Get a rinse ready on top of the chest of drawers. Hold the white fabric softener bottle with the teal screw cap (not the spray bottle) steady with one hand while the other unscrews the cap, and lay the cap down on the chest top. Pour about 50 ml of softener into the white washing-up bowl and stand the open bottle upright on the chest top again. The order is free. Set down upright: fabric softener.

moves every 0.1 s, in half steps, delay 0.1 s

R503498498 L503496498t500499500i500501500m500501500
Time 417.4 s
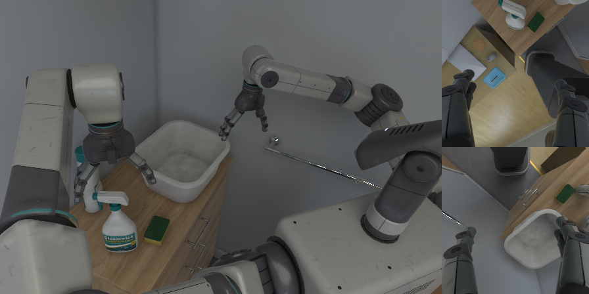C540 R535646451500600500407500463126t500425646i512574647m488574647e629610448 L458626366500600500593500537126t500575645i512426647m488426647e475584275

Rt500506500i500494500m500494500 L495502508502500499500t500494500i500506500m500506500
Rt500512500i500489500m500489500 L484508524508502497500t500488500i500512500m500512500
Ri500489500m500489500 L471514541511504495500t500488500i500512500m500512500
Rt500510499i500490499m500490499 L462514556516506495500t500490500i500511500m500511500
Rt500507500i500489500m500489500 L459510570518508496500t500493500i500511500m500511500e459514540
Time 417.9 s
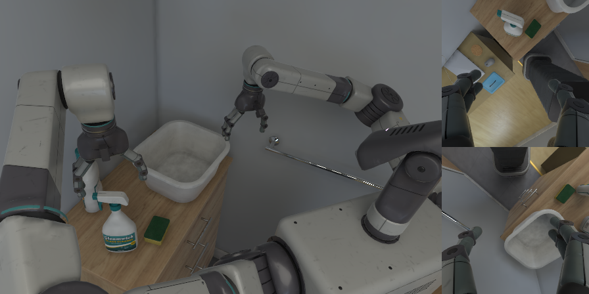C540 R535646451500600500407500463109t500436646i512562647m488562647e628610448 L453628372503600505594495535107t500563646i512438647m488438647e471585277

Rt500506500i500489500m500489500 L455508580520508495500t500495500i500510500m500510500e459512547
Rt500505500i500490500m500490500 L452504586523508495500t500495500i500504500m500504500e457516552
Rt500506500i500496500m500496500 L450504590526508496500t500494500i500504500m500504500e457520552
Rt500507500i500496500m500496500 L450502590528508496500t500501500
Rt500499500 L449504588531508497500t500491501i500512500m500512500
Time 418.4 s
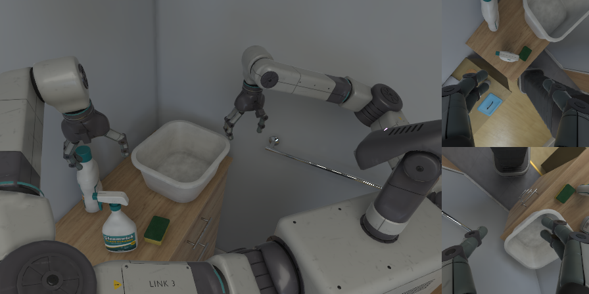C540 R535646451500600500407500463087t500446646i512550647m488550647e629610448 L440631395509597523595485526089t500554646i512448647m488448647e461589289

Rt500509501i500488500m500488500 L447506585534510498500t500499500i500501500m500501500
Rt500502500i500499500m500499500 L443508582535510499500t500495500i500503500m500503500
Rt500505500i500497500m500497500 L445510571537508503500t500500499i500496500m500496500
Rt500500499i500505500m500505500 L446514562540508504500
Ri500503500m500503500 L453518546540506504500
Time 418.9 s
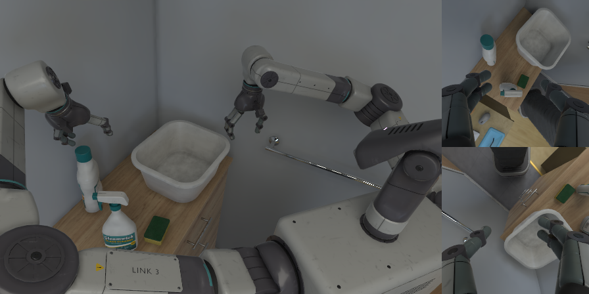C540 R534646451500600500407500463076t500451646i512545647m488545647e629610448 L426634416513586549597478513081t500551646i512452647m488452647e452598300

L455524533539506506500
L457532517539504509500
L459536502540502511500
L477536500534504509500
Re494502499 L488528496526502508500e491668508
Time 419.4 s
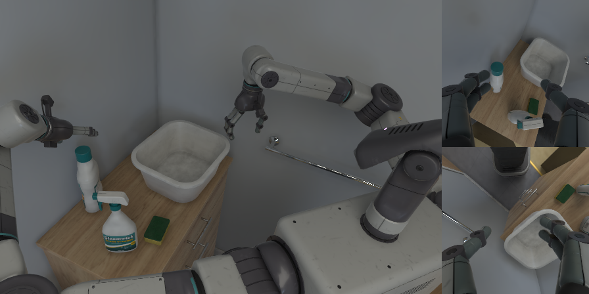C540 R534646451500600500407500463079t500451645i512547647m488547647e629610448 L413642423511565575598481502083t500551646i512451647m488451647e445621296

L486526490519498507500e503646512
L483532480516496507500
L488532481521498508500
R505496497 L487554471528498511500
R502494496500504500500 L482574464530496514500
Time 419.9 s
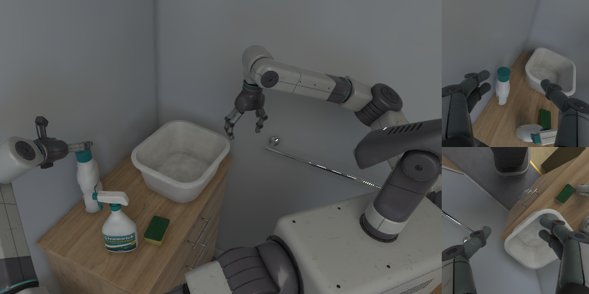C540 R535646451500600500407500463079t500451645i512547647m488547647e629610448 L409650421507551586599488499083t500551646i512451647m488451647e447657297

R501486497500512500500 L483586466531494516500
R496480498500520500500e489478490 L489586483527492514500
R496474498501526502500e492466486 L496578505521494511500
R496470498501530502500e489460483 L501564521514496508500
R496466498500536500500e487466482 L502546527
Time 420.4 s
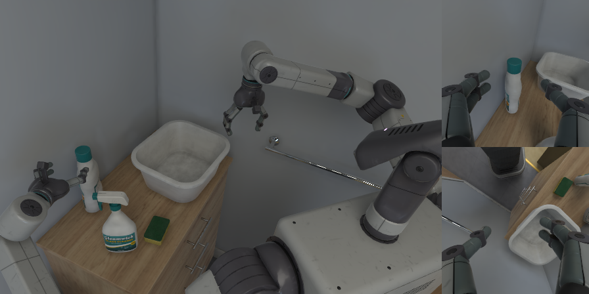C540 R533642451500600500403500478079t500451645i512547647m488547647e628606446 L405671417498530596600499502083t500551646i512451647m488451647e463687295

R495472496498530501500 L502528522
R498484497498516501500 L502510511
R501494497500504500500
R503496498
hold
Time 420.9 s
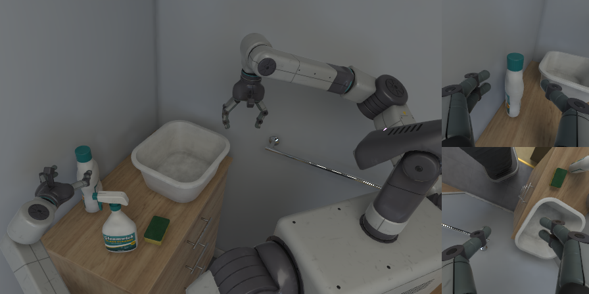C540 R532638450500600499400500494079t500451645i512547647m488547647e626601444 L405677421497528596600500503083t500551646i512451647m488451647e465691298

hold
hold
R506496499 L506492499
R508496497
hold
hold
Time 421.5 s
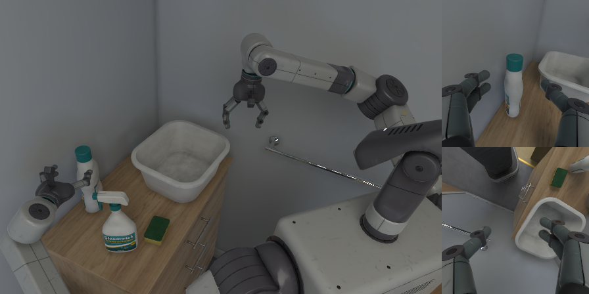C540 R532638450500600500400500494079t500451645i512547647m488547647e627601444 L405676420497528596600500503083t500551646i512451647m488451647e465691297

L503496498
hold
R501490497500510500500 L504508502
R498476497500524500500 L504524510
R494466494500536500500 L503544512
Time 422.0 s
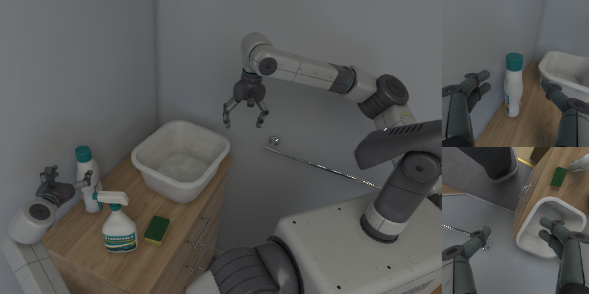C540 R532637450500600500400500499079t500451645i512547647m488547647e626601444 L406678421497528596600500503083t500551646i512451647m488451647e465691297

R492464495501540502500 L502558515
R492466495499540503500 L502572518
R492468495498538501500e482476483 L502578518501498502500
R495466496500538500500 L502584527
R495468496500538500500 L503578538
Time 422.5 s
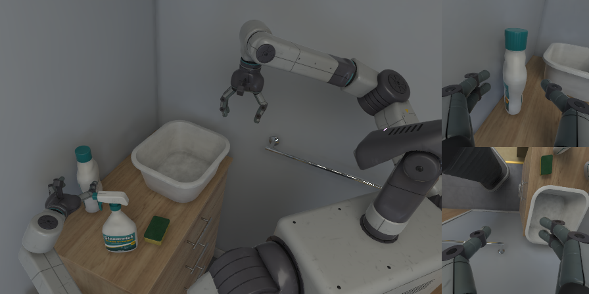C540 R529629450499600499405500533079t500451645i512547647m488547647e623596440 L405696425497528596600500504083t500551646i512451647m488451647e470697302

R497476495500530500500 L502566556
R501488497 L499544567
L499524567
L501514558
L502508546
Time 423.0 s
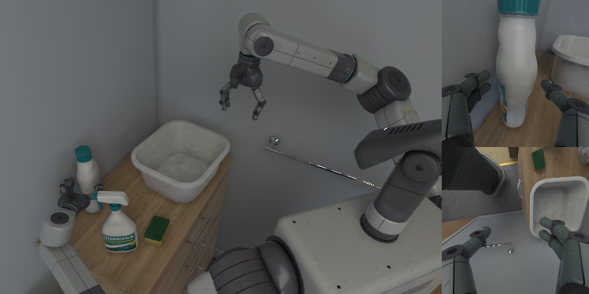C540 R528625449500600499412500548079t500451645i512547647m488547647e621593438 L405709441497527596600500503083t500551646i512451647m488451647e472701315

L503504531
L503502517
L501498506
L503496501
hold
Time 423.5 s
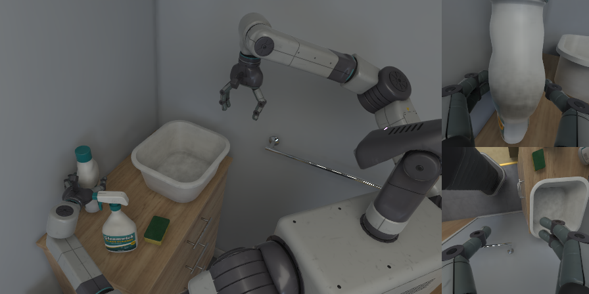C540 R528625449499600499412500548079t500451645i512547647m488547647e621593438 L404711447496528596600500504083t500551646i512451647m488451647e471701322

Lt500498500
Lt500494500i500504500m500504500
hold
Lm500504500
Li500504500m500504500
Li500504500m500504500
Lt500499500i500504500m500505500
Lt500498500i500505500m500505500
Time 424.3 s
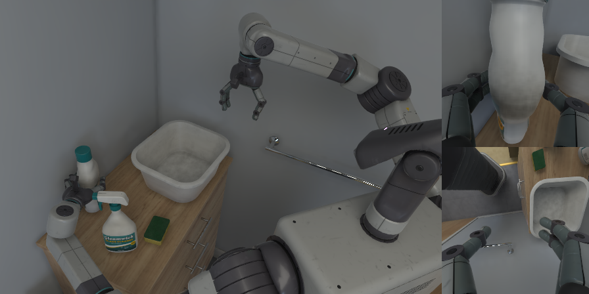C540 R528625449499600499412500548079t500451645i512547647m488547647e621593438 L405711447496528596600500504071t500545646i512457647m488457647e471701322

Lt500496500i500505500m500505500
Lt500496500i500500499m500505500
Lt500495500i500499500m500500499
Lt500495500
Lt500495500m500499500
Lt500495500
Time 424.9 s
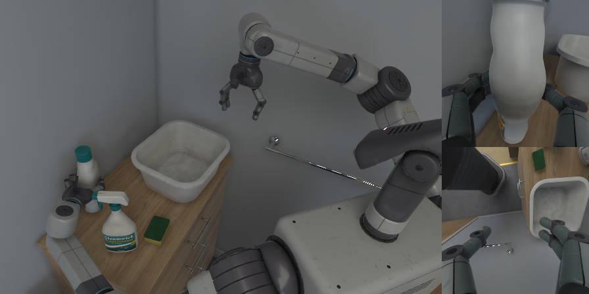C540 R528625449500600499412500548079t500451645i512547647m488547647e621593438 L404711447496528596600500504064t500539646i512457647m488459647e471701322

Lt500499500i500501500m500502500
Lt500488498i500511499m500512499
Lt500477494i500520497m500521497
Lt500470490i500524495m500525495
Li500523496
R501490497501510502500 L503486498t500469490i500525496m500525495
R498478497498526501500 L503470498
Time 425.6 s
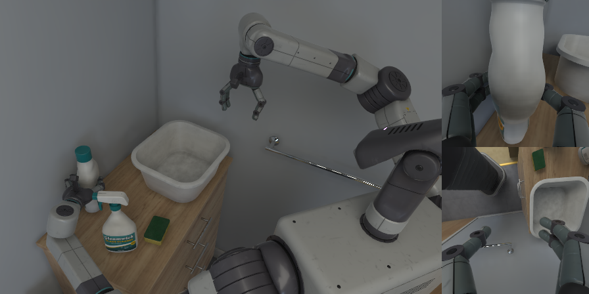C540 R528625449500600499412500548079t500451645i512547647m488547647e621593438 L404711447496528596600500504059t500536645i512459646m488461647e471701322

R497472495498536501500 L502446496
R499470494500538500500 L502418496e478482495
R501470494500540500500 L514400492502504499500e475478490
R502470496500540500500 L525392487500508500500
R501472497500538500500e482482478 L539388483501510502500
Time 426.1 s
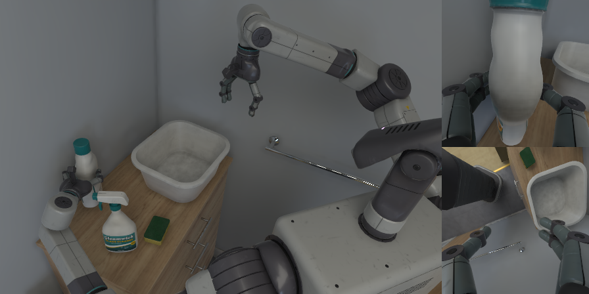C540 R526619449499600499429500571079t500451645i512547647m488547647e619589435 L405699447497528596600500503059t500536645i512459647m488460647e467698320

R501472497501538502500 L548394479501512502500
R501474497499538503500 L558398476500512500500i500524495m500528494
R501474497498540501500 L564398474500512500500
R501476497498538501500 L569400474501512502500
R501478497500538500500 L571402475501512502500
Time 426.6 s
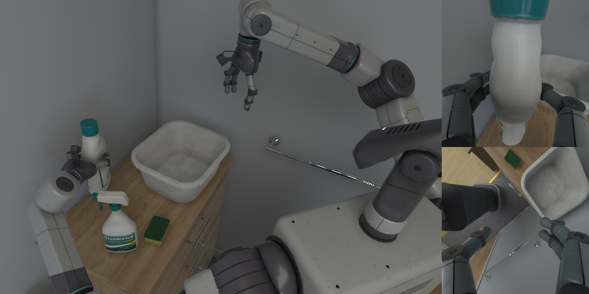C540 R525613449498600499458500591079t500451645i512547647m488547647e617585431 L417674442506529596600500494059t500536645i512459647m488460647e461690311

R503478498500538500500 L574408475501514502500e485478488
R503478498500538500500 L579412475500514500500e488480491
R504478500498538501500 L581414475500514500500
R504480500498540501500 L587414477500514500500
R504482500500540500500e483490480 L590422477500516500500
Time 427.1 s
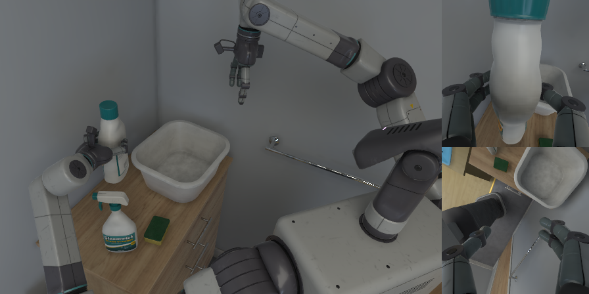C540 R524608449498600499491501600079t500451645i512547647m488547647e615582427 L436652436517529594598500482059t500536645i512460647m488460647e457683306

R504482500500538500500e482488478 L592426481501518502500
R504482500498538501500 L595434483501520502500
R506482501498538501500 L604440485500520500500
R507486500499538498500 L605452491500520500500
R507488500500540500500 L611464497500524500500
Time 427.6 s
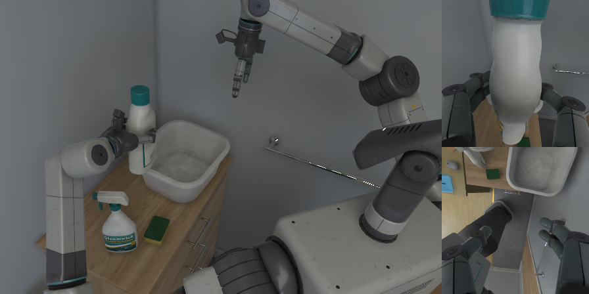C540 R524604449497600498526503597079t500451645i512547647m488547647e613580424 L460636432531530590595501467059t500536645i512460647m488460647e453677306

R507490500500540500500 L612482506501526502500
R508490502498538501500 L612502513500528500500
R507492500498538501500 L606524523498528501500
R506496501498540501500e493494488 L597540531500526500500
R508498502499538498500 L587554538501524502500
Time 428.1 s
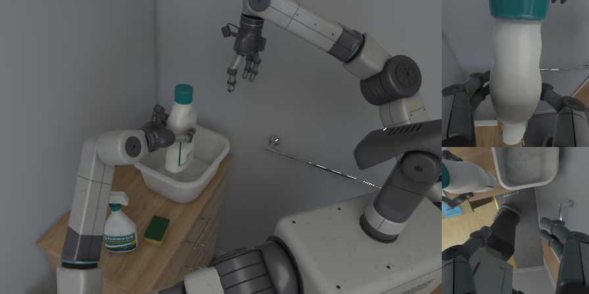C540 R525602450497600498558503582079t500451645i512547647m488547647e612578422 L488635434550531581585500447059t500536645i512460647m488460647e450675314

R507498500499538498500 L579562540500524500500
R507502500498538501500 L573564542500524500500
R507508500498538501500 L573566542500522500500
R510512501498532501500 L570550537501518502500
R508516497500528500500 L572532528501514502500
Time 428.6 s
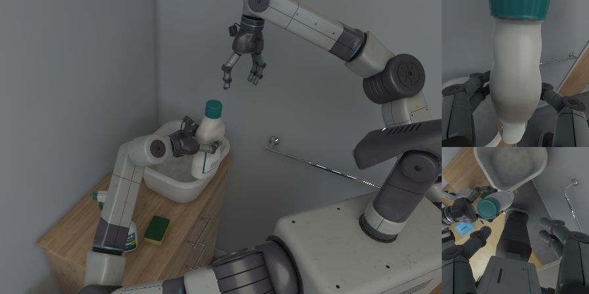C540 R525603451496600498582504557079t500451645i512547647m488547647e613577421 L508652445566531568572500430059t500536645i512460647m488460647e456684327

R505522497500522500500e504498502 L563510518501510502500
R504528495500512500500 L551496506500508500500e517510534
R504522495500504500500 L531488500
R502512496500502500500 L515490498500502500500
hold
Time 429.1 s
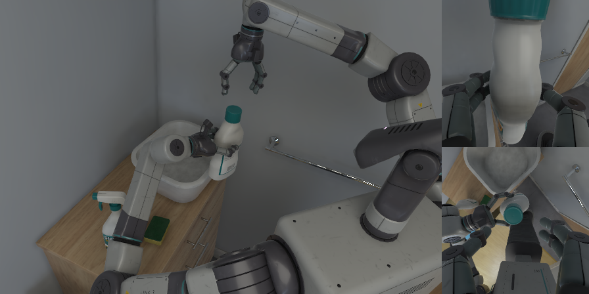C540 R526609451497600498590504543079t500451645i512547647m488547647e616576422 L522657449572532562565501424059t500536645i512460647m488460647e461688336

hold
hold
hold
R508496497
R507494496
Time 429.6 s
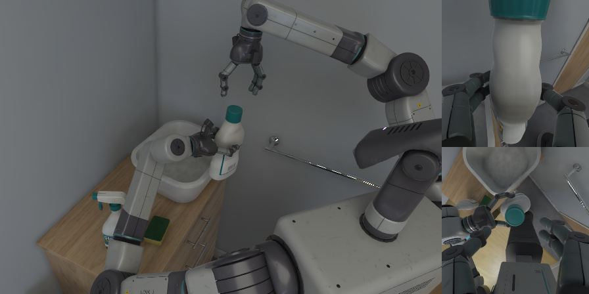C540 R525610451496600498590504543079t500451645i512547647m488547647e616576422 L523657449572532562565501424059t500536645i512460647m488460647e461688337

hold
hold
R505498497
hold
R506500499t500504500i500497500m500497500
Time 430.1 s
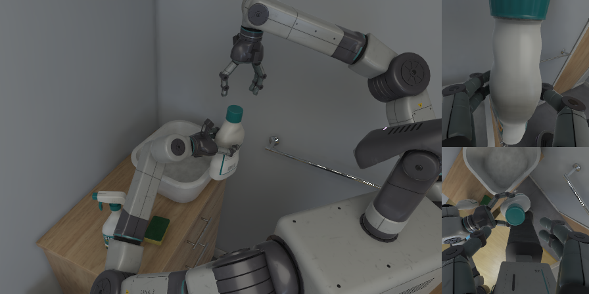C540 R526610451496600498590504543079t500451645i512547647m488547647e616576422 L523657449572532562565501424059t500536645i512460647m488460647e461688337

R506508499500508500500t500505500
R503520498500514500500t500513499i500491499m500491499
R503526498498520501500t500501500i500499500m500499500
R503530498498524501500t500509499i500492499m500492499
R504536500500526500500t500495500i500502500m500502500
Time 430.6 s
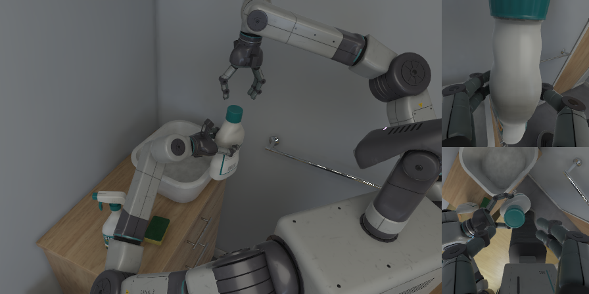C540 R525613451496600498594504535064t500460645i512541646m488541646e618577423 L523657449572532562565501424059t500536645i512460647m488460647e461688337

R503542498500522500500e500502504
R502542496500514500500
R502538496
R502530496
R505522497
